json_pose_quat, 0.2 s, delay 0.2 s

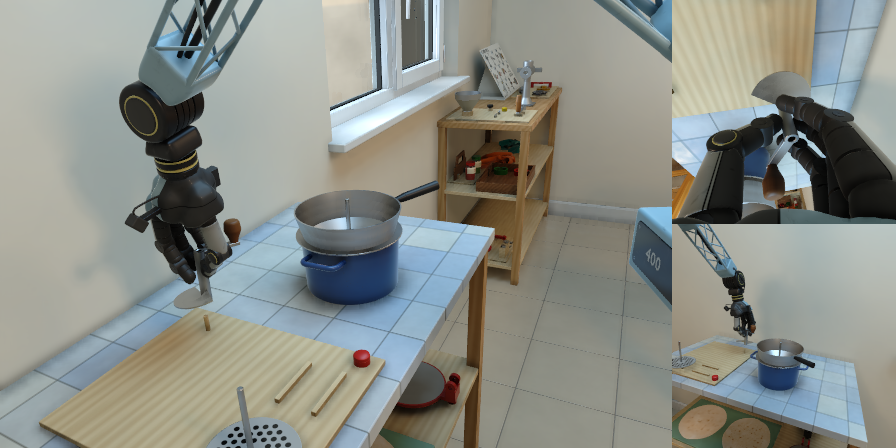R 790 -224 140, 5 -21 -98, 86 -49 15, 11, tips 0 -13 174, 30 -2 174, 0 21 179, -30 0 174. Camera 463 507 520, 12 -91 -39, -99 -10 -7
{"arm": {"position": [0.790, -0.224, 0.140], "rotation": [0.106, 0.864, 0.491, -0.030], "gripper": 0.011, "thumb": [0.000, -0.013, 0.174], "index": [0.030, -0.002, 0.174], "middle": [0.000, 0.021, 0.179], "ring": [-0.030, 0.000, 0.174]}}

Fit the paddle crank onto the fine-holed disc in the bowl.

{"arm": {"position": [0.750, -0.254, 0.202], "rotation": [0.103, 0.877, 0.469, -0.038], "gripper": 0.000, "thumb": [0.000, 0.001, 0.168], "middle": [0.000, 0.000, 0.171], "ring": [-0.030, -0.002, 0.173]}}
